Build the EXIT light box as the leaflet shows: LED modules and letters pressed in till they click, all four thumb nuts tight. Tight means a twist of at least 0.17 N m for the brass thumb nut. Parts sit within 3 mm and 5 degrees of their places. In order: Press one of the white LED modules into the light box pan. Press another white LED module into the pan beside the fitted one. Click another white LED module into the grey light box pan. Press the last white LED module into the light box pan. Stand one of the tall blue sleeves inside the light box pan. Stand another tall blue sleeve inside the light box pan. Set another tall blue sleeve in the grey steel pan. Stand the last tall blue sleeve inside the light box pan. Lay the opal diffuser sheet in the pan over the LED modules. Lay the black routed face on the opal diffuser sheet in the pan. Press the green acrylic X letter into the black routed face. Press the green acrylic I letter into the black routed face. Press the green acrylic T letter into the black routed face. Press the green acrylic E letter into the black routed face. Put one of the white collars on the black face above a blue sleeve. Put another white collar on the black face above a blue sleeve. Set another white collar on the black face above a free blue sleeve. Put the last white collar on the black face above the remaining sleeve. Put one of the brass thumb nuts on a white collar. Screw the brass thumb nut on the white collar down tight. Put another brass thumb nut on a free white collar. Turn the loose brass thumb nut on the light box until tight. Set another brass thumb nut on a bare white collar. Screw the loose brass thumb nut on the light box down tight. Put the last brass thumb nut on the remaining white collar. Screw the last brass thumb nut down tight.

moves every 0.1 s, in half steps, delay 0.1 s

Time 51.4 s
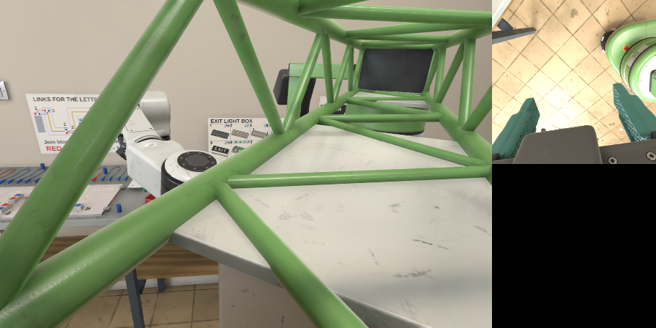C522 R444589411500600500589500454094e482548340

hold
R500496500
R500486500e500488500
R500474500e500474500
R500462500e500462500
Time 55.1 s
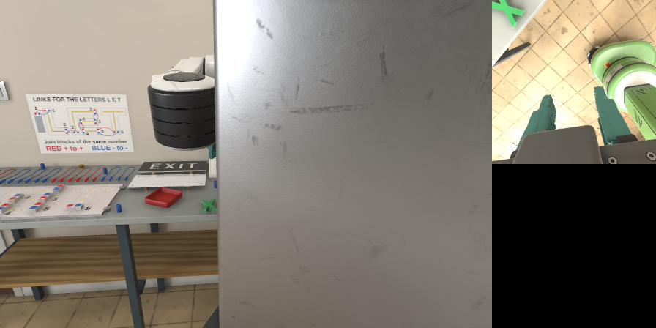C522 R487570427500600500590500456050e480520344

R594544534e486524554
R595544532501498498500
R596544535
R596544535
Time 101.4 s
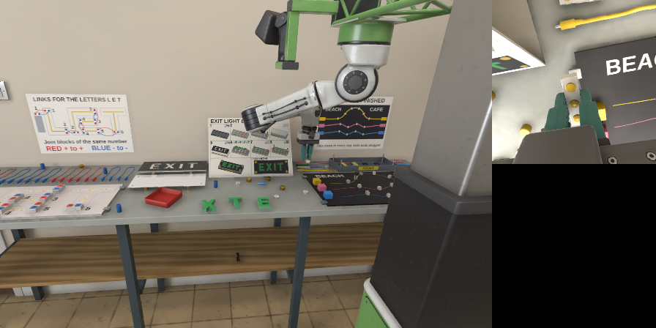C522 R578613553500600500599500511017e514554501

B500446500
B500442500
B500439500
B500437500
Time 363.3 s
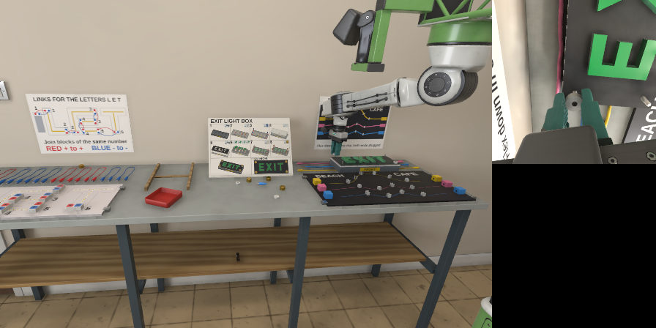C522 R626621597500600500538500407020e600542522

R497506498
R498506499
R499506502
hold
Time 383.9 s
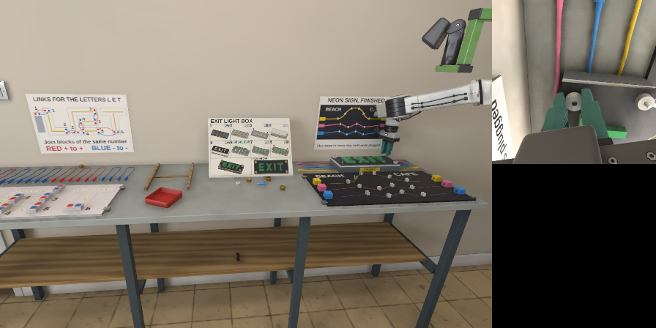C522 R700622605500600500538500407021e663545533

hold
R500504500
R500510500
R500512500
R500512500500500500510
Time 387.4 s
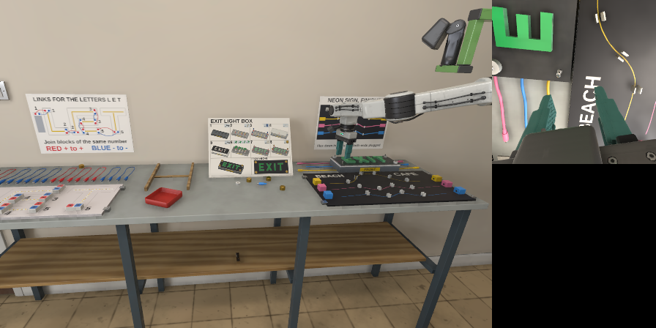C522 R624613566501600500538500407051e637537487

hold
hold
hold
hold
B500503500
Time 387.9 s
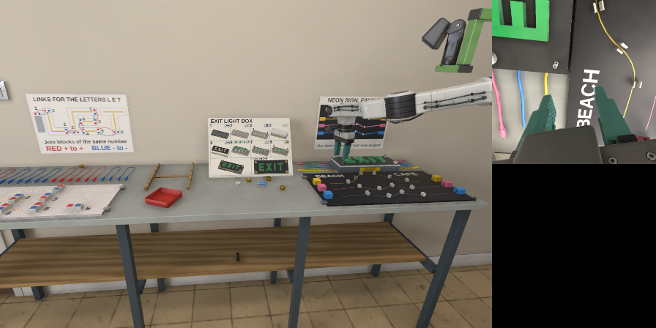C522 R622614565500600500538500407051e637537486

B499508500
B498512500
R498498499 B498516500
B497520500
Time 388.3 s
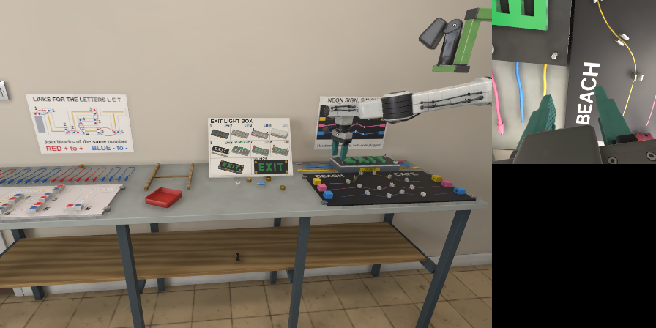C522 R618613564500600500538500407051e634537485

B496523500
B496527500
B496531500
B495534500
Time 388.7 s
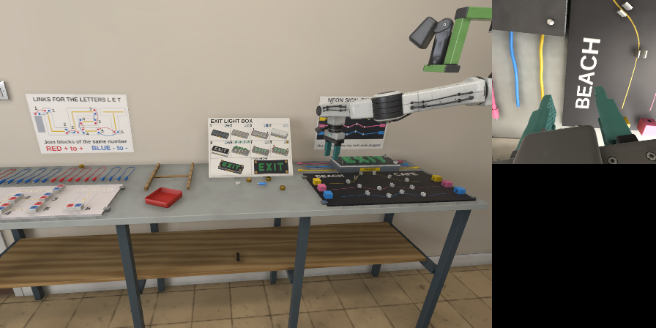C522 R607613561500600500538500407051e624537482

B494537500
B494539500
B494542500
B493544500
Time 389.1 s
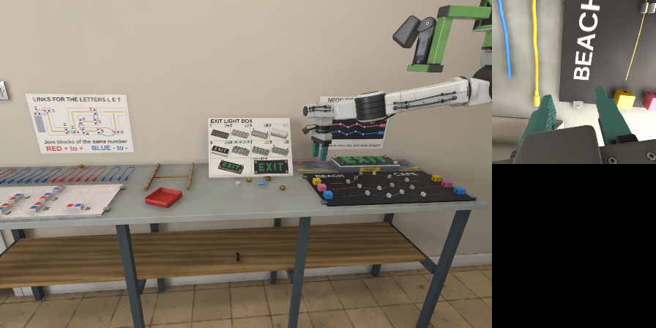C522 R590613557500600500538500408051e608537478

B493546500
B493547500
B493548500
B493549500
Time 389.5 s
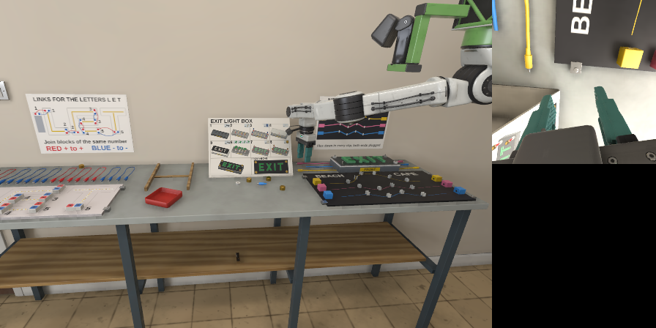C522 R570614552500600500538500407051e588537473

R500500500 B493550500
B493550500
B492549500
B492548500
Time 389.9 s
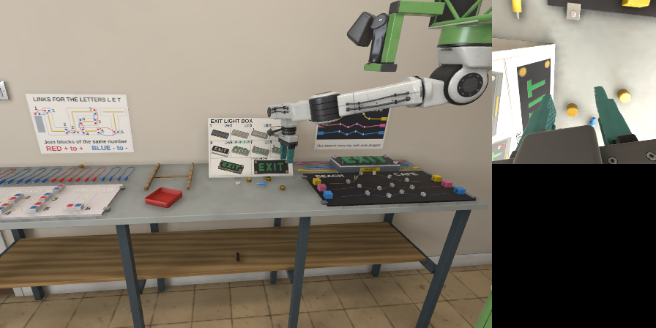C522 R548614546500600500538500407051e566537467

B493547500
B494546500
B494544500
B493542500
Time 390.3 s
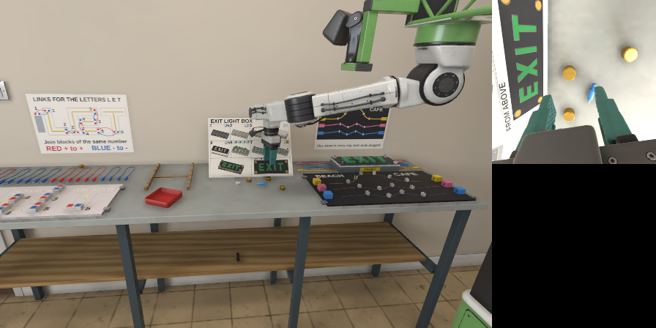C522 R528613541500600500538500407051e545537462

B494540500
B495537500
B495534500
B495531500
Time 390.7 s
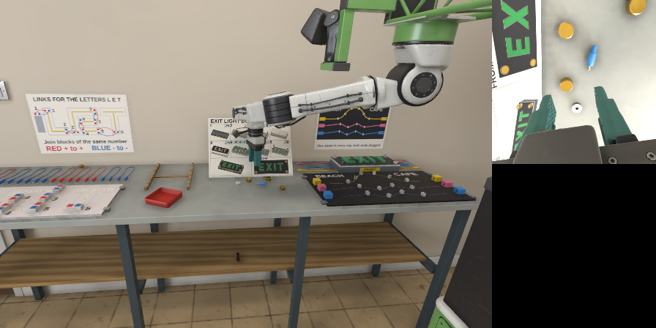C522 R511614536501600500538500407051e528537457

B496528500
B497524500
B497520500
B497517500
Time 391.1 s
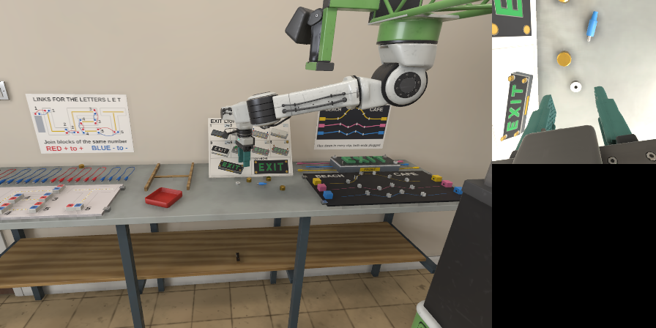C522 R499614533501600500538500407051e515537454

B498513500
B499508500
B499504500
hold
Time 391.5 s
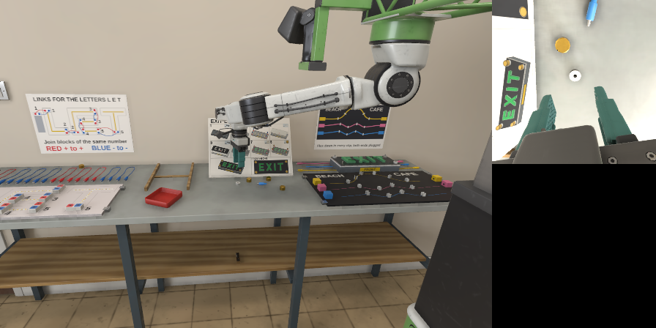C522 R494613532500600500538500407051e510537453

hold
hold
R500510500500500500490
R500522500
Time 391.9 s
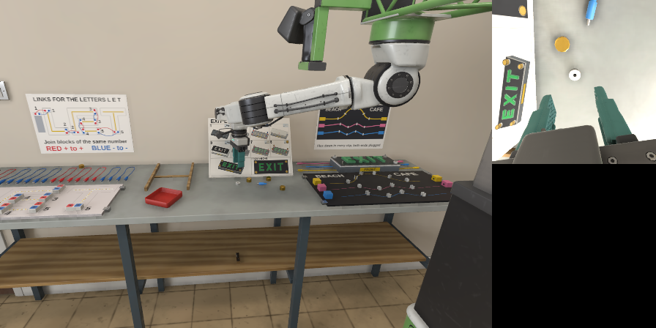C522 R494614532500600500538500407051e509537452

R500542497
R500558497
R500568497
R500566497
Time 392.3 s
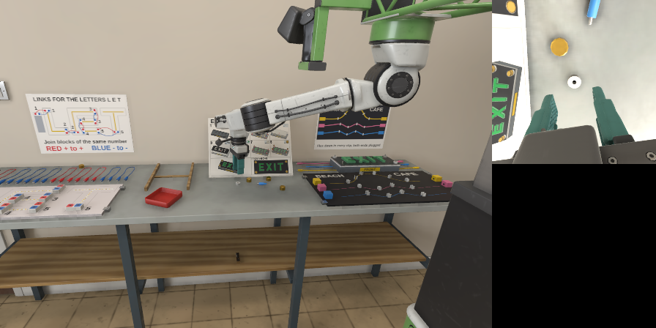C522 R494624531501600500538500407042e511542453

R498558499
R500546500e510518510
R500530500
R500516500
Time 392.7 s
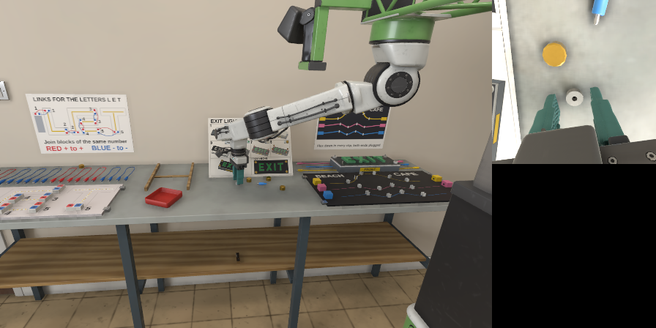C522 R494635531501600500538500408041e514549456

R500508500
hold
hold
R501498498500500500460
hold
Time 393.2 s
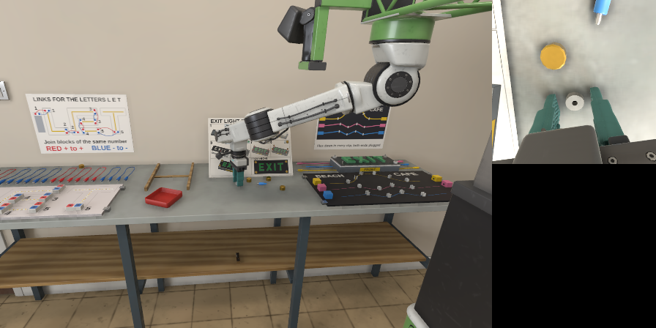C522 R494637531501600500538500407041e514550456

hold
hold
hold
hold
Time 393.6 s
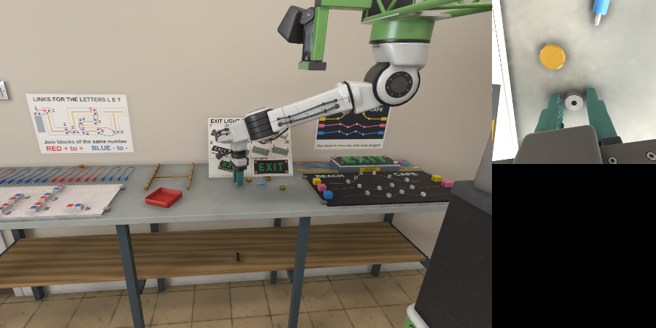C522 R494637531501600500538500407027e514550456

hold
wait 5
R498500499
hold
hold
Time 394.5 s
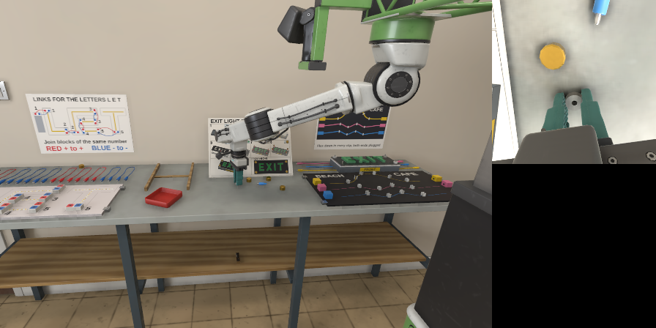C522 R494637531501600500538500407020e514550456

hold
R500488500
R500474500
R500450500
R500432500
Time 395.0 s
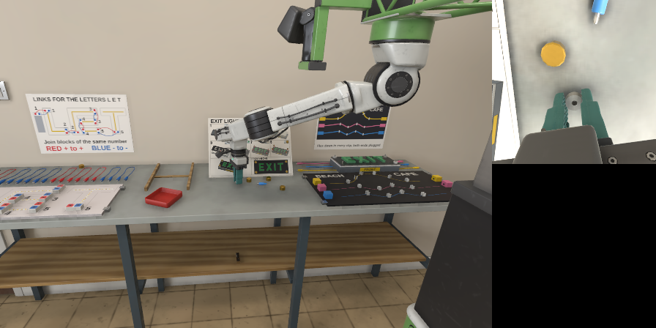C522 R494634531500600500538500407020e513549455

R504422501e482456487
R510422503
R530436510
R554454517
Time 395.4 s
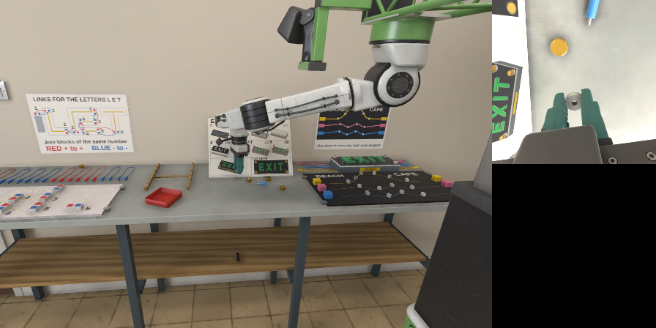C522 R495619531500600500538500407020e510540453

R580476523
R596490530e504496525
R605498532e507498535
R607498533e509500541
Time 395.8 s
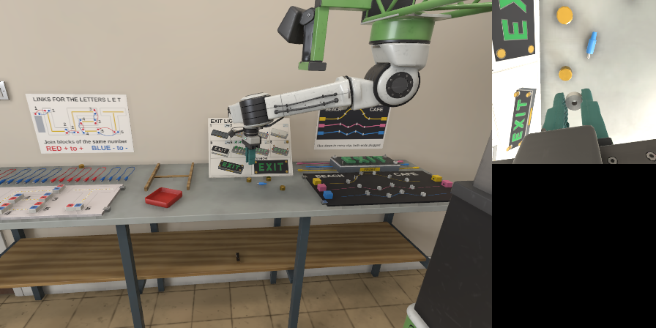C522 R510613536500600500538500407020e510538455

R607500533
R607500533
R607500533
R609498534
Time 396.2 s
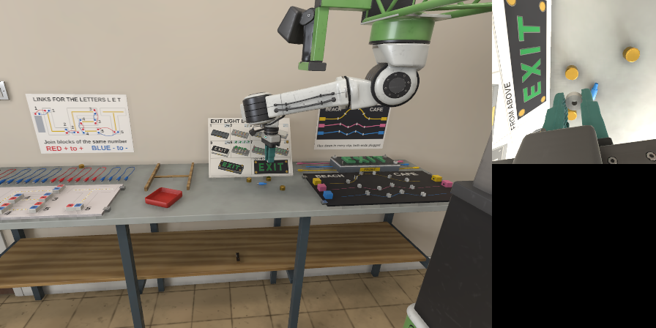C522 R533613543500600500538500407020e513539465

R610500533e527502564
R608500532
R605498532
R607500533
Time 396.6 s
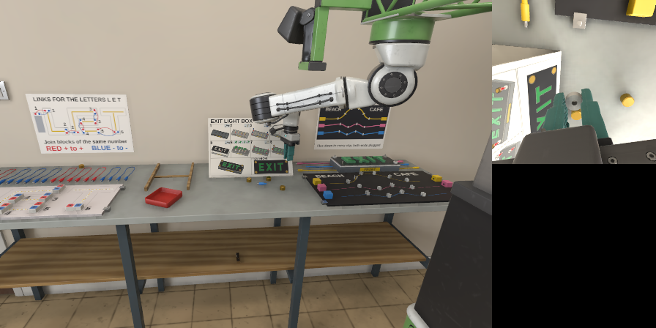C522 R556613551500600500538500407020e519540479

R607500533
R607500533e553504570
R607498533e559498572
R607498533
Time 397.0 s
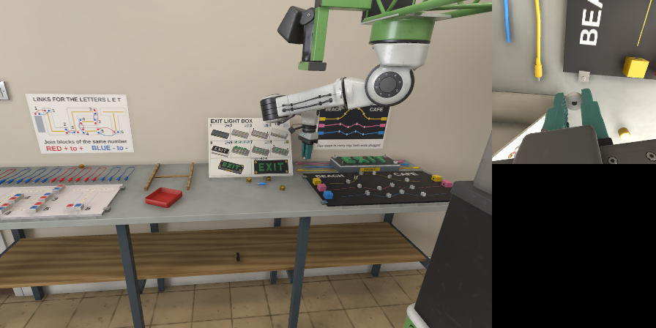C522 R576613557500600500538499407020e529543493

R607500533
R607500533
R607498533
R605498532e582496557
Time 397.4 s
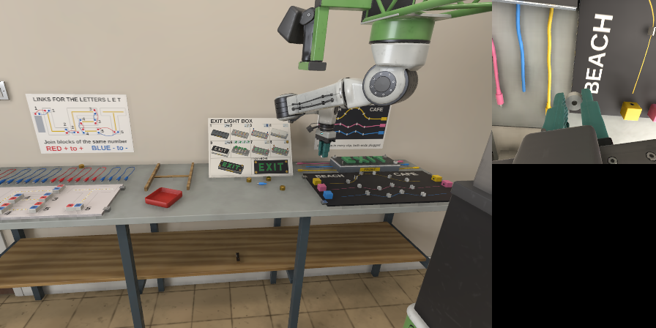C522 R602613565500600499538499407020e544544508

R599500530e580492550
R589498527
R565498520
R541498512
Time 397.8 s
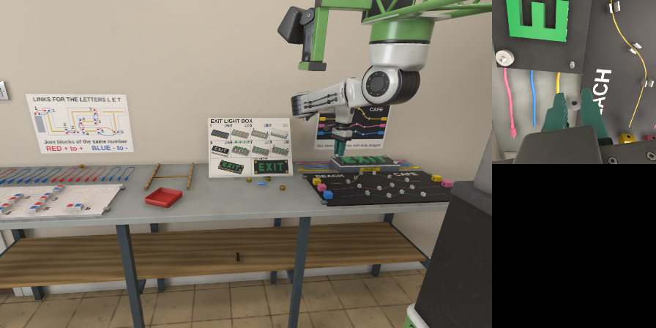C522 R623613572500600499538499407020e561543519

R518500506
R506500502
hold
hold
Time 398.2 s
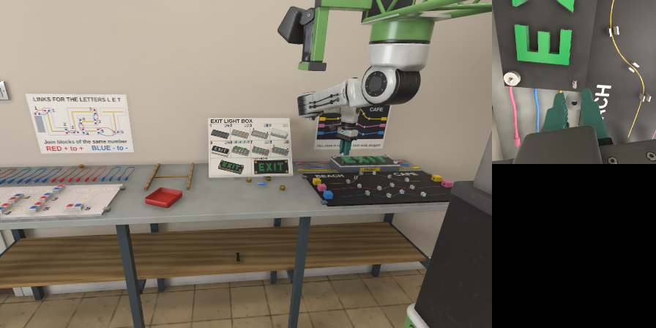C522 R629613574501600500538500407020e566543521

hold
R500504500
R500512500
R500524497502500501500
R500530497
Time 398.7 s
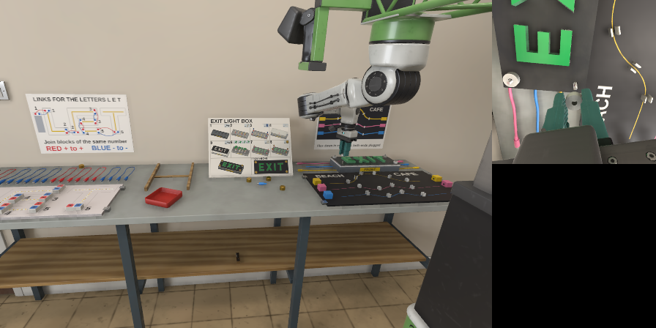C522 R629615574500600500538500407020e566544521

R500528497
R500524500
R501518498
R501512498
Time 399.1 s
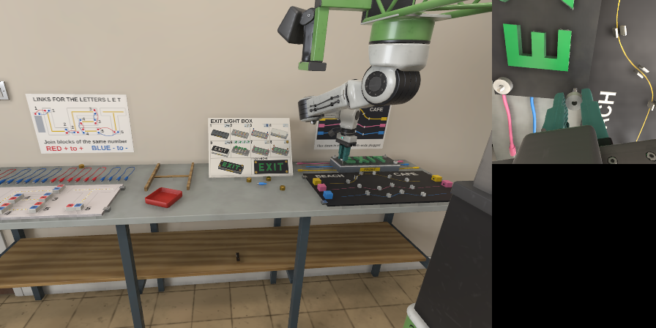C522 R629620574500600501538500407020e567547520

R500508500
hold
R500502500
hold
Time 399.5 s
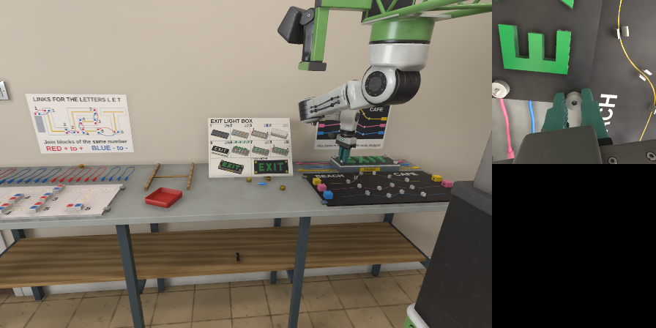C522 R629622573500600501538500407020e568548520

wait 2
R500504500
R500510500
R500514500
R500512500499500502510
